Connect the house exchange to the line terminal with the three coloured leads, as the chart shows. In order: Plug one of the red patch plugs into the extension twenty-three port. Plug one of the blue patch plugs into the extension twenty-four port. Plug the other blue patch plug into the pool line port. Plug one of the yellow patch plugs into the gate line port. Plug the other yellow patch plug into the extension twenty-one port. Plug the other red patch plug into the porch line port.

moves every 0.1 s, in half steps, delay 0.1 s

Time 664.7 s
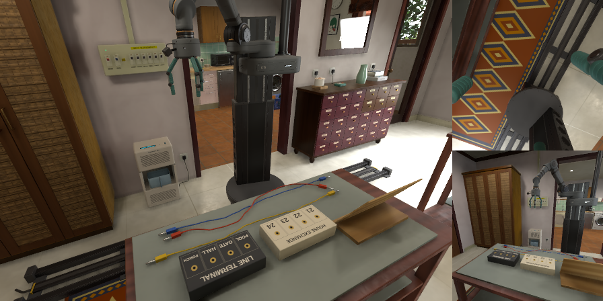C526 R464544473500600498400500498128e489432511

hold
B501497500
B502490500
B505479500
B508468499
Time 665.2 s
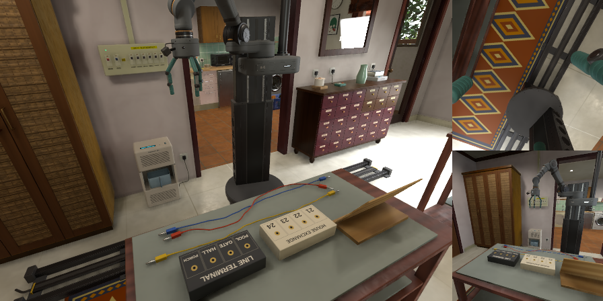C526 R460544472500600497400500498128e486432510

B510459499
B511451499
B513444499
B515439499
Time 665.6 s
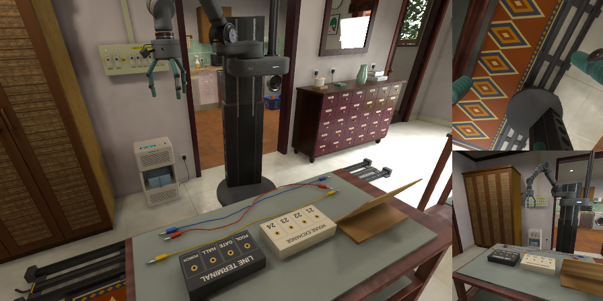C526 R441544463500600497400500498128e466432501

B515436499
B515434499
B516434499
B516437498
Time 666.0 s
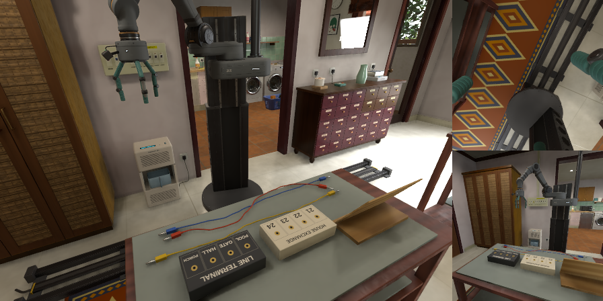C526 R410544450500600498400500498128e439432490

B515440498
B513445499
B511452500
B510460499
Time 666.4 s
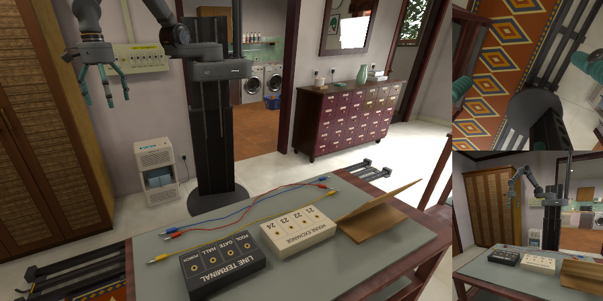C526 R390544442500600498400500499128e417432480

B508469499
B505478500
B503489500
hold
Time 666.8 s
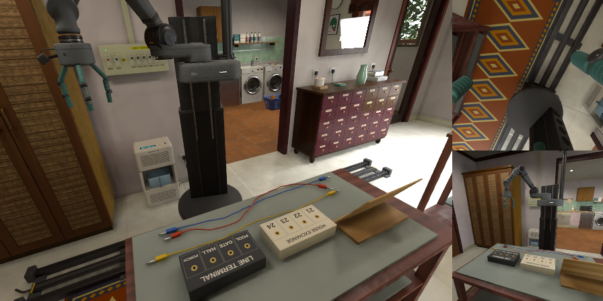C526 R380544437500600498400500499128e407432476

hold
hold
hold
hold
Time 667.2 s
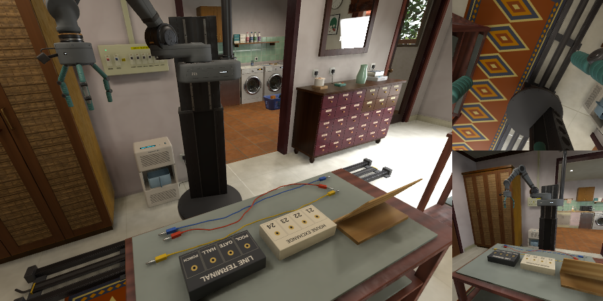C526 R381544438500600498400500499128e407432476

hold
hold
hold
R503500497
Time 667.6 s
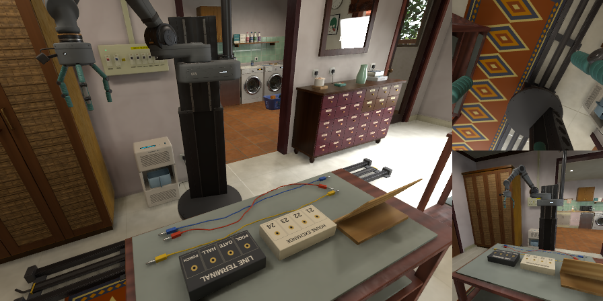C526 R381544438500600498400500499128e407432476

R510502491499498497500
R521502485
R532502478498496495500
R546502471499494493500e520498478
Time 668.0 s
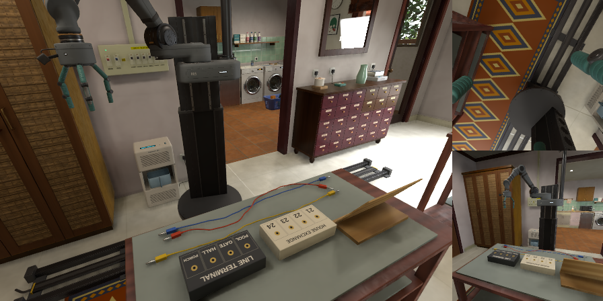C526 R386545434503600496400503496128e408432474

R557502465497492490500e525498471
R568502458496492490500e529498471
R576502455496490490500e533500470
R588500453494490487500e539500466
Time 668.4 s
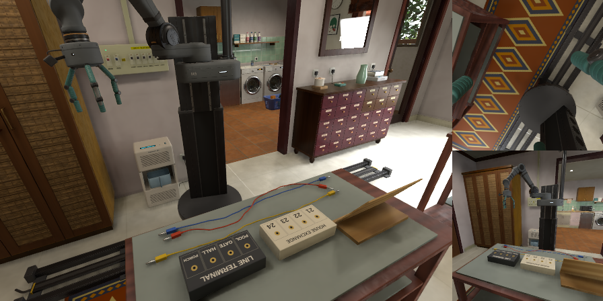C526 R399545426510599494401509491128e415432468

R600500450493488484500e545500464
R612500446493488484500e549500464
R620498447493488484500e555500464
R630496451491486484500e562498464
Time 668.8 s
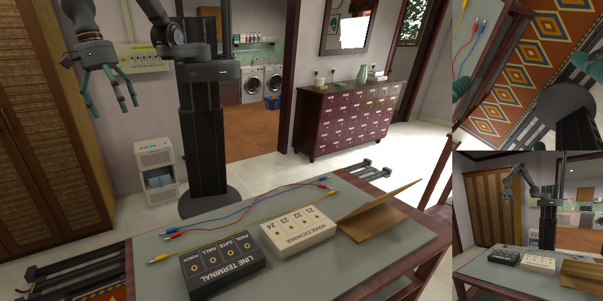C526 R422545415521597491404520481128e425432460

R638494452490486481500e567498467
R645492455489486480500e572500471
R652490460489486480500e579500476
R655488467488486482500e583500482
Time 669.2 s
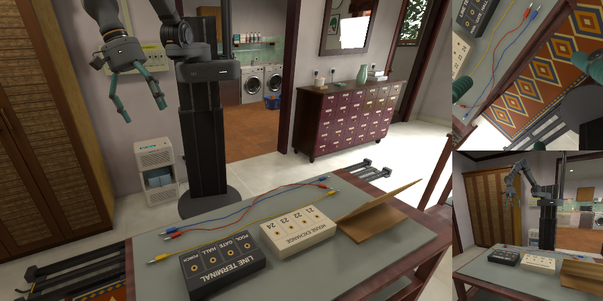C526 R458543404537592486411532468128e441432453

R657486475488486482500e585498487
R658484482488488482500e587498492
R659482491488488482500e590498497
R656482498488488482500e588500505
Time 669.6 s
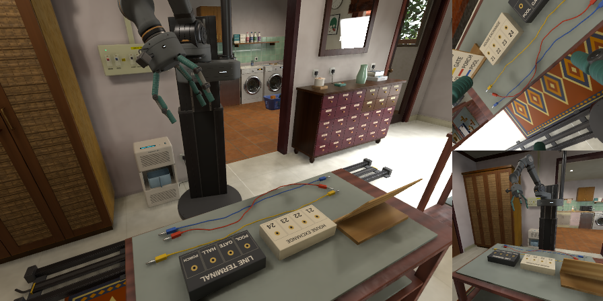C526 R492539400550585483419539457128e460431450

R653482505487490484500e586500511
R648480512487490484500e586500517
R639480519486490486500e583500525
R631482527488492487500e579500529
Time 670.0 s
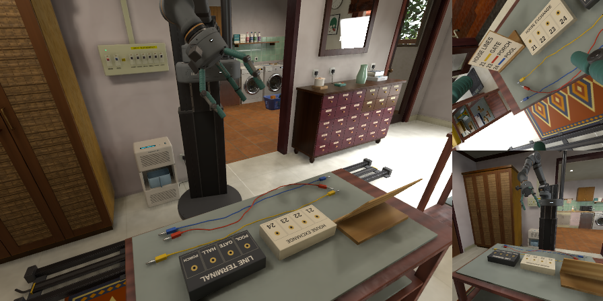C526 R519536402559578479426542448128e479431454

R623482532488494487500e575500534
R612482537487494488500e571500539
R601484538488494491500e563500541
R593484542490496492500e556498542
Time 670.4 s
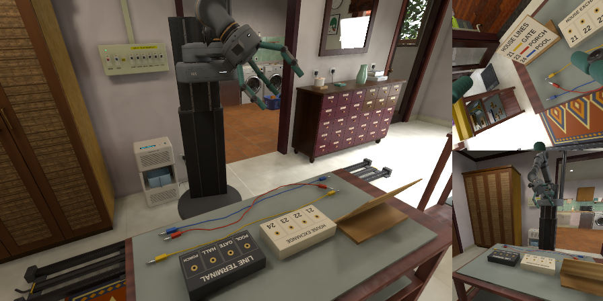C526 R546532411566570475432543441128e494431462

R582486542490496492500e552500542
R572488542490496494500e546500542
R563490542491498494500e539500542
R553490539491498494500e533500541
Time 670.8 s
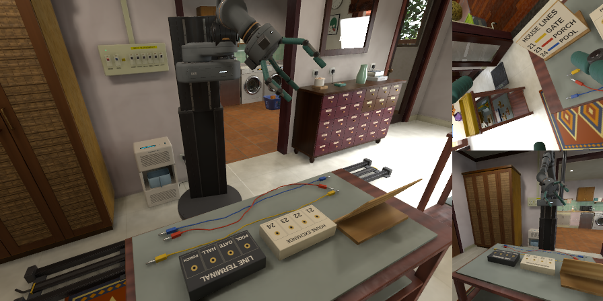C526 R561529420570565472435542436128e504431471

R546492536493498495500
R539494533494498498500
R529494529494498498500
R523496524494500498500
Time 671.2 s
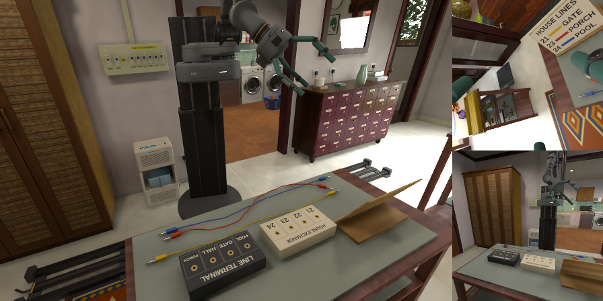C526 R569528426572562469437540434128e509431478

R520498521496500499500
R515498517
R509498510e506502513
Re503504510
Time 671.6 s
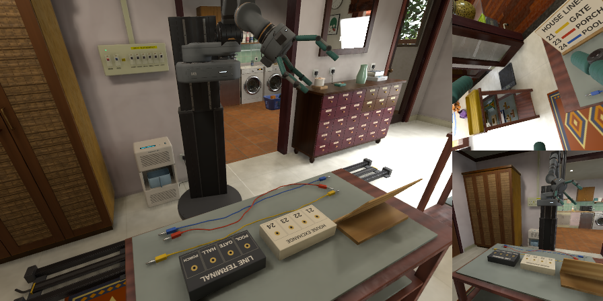C526 R572528429572562469437540433128e511431481

hold
hold
hold
R500502500
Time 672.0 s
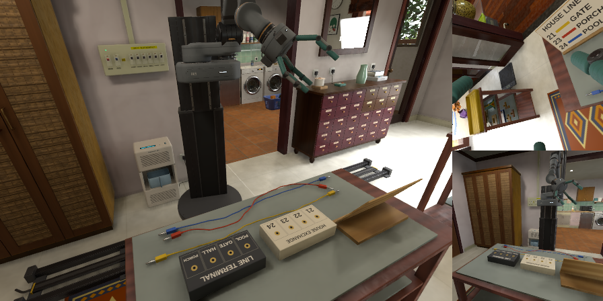C526 R572528429572562469437540433128e512431482

R500508500498500499500e500508500
R500516500e500518500
R500526500e499526502
R500534500e499534502
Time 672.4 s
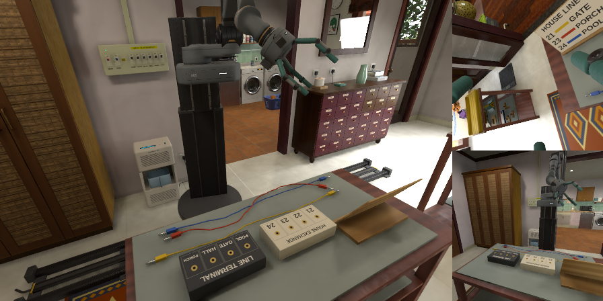C526 R572531429572561468437539433128e512435482

R500542500e500542500
R500550500e501546496
R502550501e502546494
R502548501e501546496
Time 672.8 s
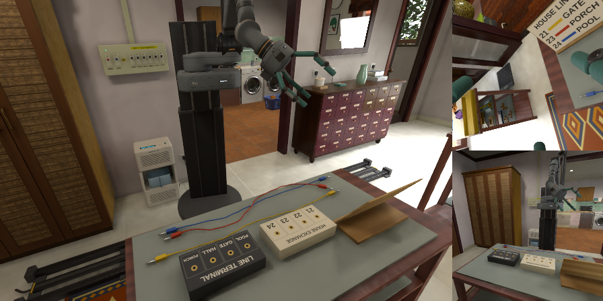C526 R572542429572561468437539433128e512444481

R500546500e500546500
R498548499e500546500
R500542500e500542500
R500542500e500542500
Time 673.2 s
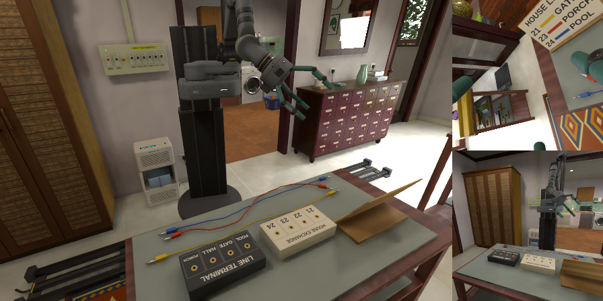C526 R572551429572561468437539433128e512454480

R500544500e500542500
R499546502e500544500
R500542500e499542502
R500542500e499542502
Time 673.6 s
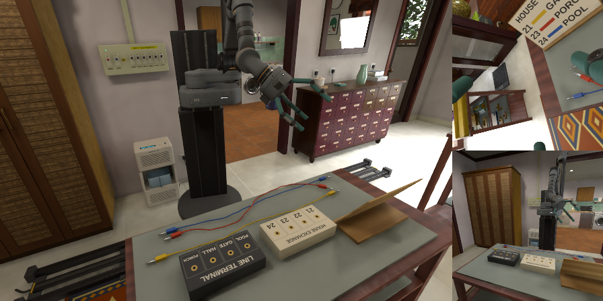C526 R572562429572561468437539433128e512464480

R500544500e499544502
R500544500e499544502
R500546500e500546500
R500546500e499546502
